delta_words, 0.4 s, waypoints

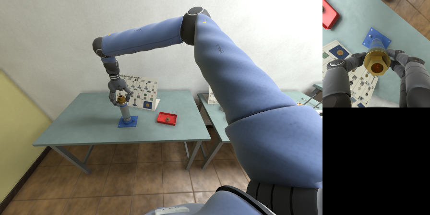R -281 481 614, 0 100 0, -86 0 -51, 49, tips 0 -36 176, 15 36 178, -15 35 178. Base. Head -16 41. Camera 705, 0 66 75, 100 0 0

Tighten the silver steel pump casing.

R right 1 up 1 near 2 cw 45 close 15t500533488i500474493m500472492 B500500500 E501500
